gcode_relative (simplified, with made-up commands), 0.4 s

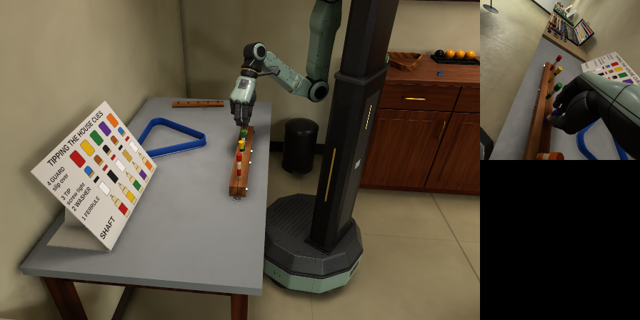R 163 363 137, 0 0 -100, -26 97 0, 16, tips 19 37 149, 31 73 150, 8 73 149, -14 52 68. Base. Camera -603 1313 767, 53 -64 -55, -77 -64 1

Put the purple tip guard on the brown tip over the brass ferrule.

G91 G1 X-0.1 Y0.0 Z21.6 A0.0 B0.0 C0.0 S50.1
M100 (thumb) -0.1 -14.2 0.1
M100 (index) 0.0 14.8 0.0
M100 (middle) 0.0 14.7 0.0
M100 (ring) 0.0 -2.6 9.3
